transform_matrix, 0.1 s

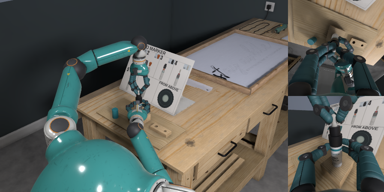R 576 287 111, 82 57 -5, 57 -82 0, 25, tips 0 -21 145, 12 21 146, -12 21 146. L 583 287 181, 0 0 -100, 18 -98 0, 0, tips 0 8 145, 12 -7 146, -12 -11 147. Camera -430 -521 914, 68 53 -51, 61 -79 0
right matrix: 0.037 0.568 0.822 0.576 0.030 -0.823 0.567 0.287 0.999 0.004 -0.048 0.111; gripper: 0.025; thumb: 0.000 -0.021 0.145; index: 0.012 0.021 0.146; middle: -0.012 0.021 0.146
left matrix: 0.983 0.183 -0.002 0.583 0.183 -0.983 -0.005 0.287 -0.003 0.004 -1.000 0.181; gripper: 0.000; thumb: 0.000 0.008 0.145; index: 0.012 -0.007 0.146; middle: -0.012 -0.011 0.147

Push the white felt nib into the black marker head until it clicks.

right matrix: 0.040 0.567 0.823 0.577 0.032 -0.824 0.566 0.287 0.999 0.004 -0.051 0.109; gripper: 0.010; thumb: 0.000 0.006 0.132; index: 0.012 -0.001 0.137; middle: -0.012 -0.001 0.138
left matrix: 0.983 0.183 -0.002 0.583 0.183 -0.983 -0.005 0.287 -0.003 0.004 -1.000 0.179; thumb: 0.000 0.002 0.143; index: 0.012 -0.004 0.144; middle: -0.012 -0.005 0.145
